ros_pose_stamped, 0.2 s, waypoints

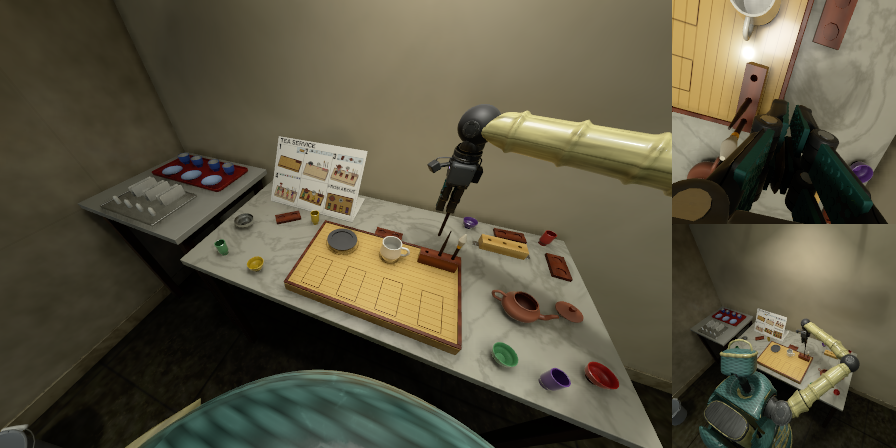R 749 -72 245, 1 0 -100, 100 0 1, 6. Base. Camera 128 32 653, 69 28 -67, 38 -93 0
pose: {position: {x: 0.7485, y: -0.0723, z: 0.2454}, orientation: {x: 0.708, y: 0.706, z: 0.001, w: 0.003}}
gripper: {position: 0.0056}
base: {forward: 0.0000, left: 0.0000, turn_left: 0.000}

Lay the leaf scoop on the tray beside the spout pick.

pose: {position: {x: 0.7110, y: -0.0546, z: 0.2373}, orientation: {x: 0.708, y: 0.706, z: 0.001, w: -0.001}}
gripper: {position: 0.0002}
base: {forward: 0.0000, left: 0.0000, turn_left: 0.001}
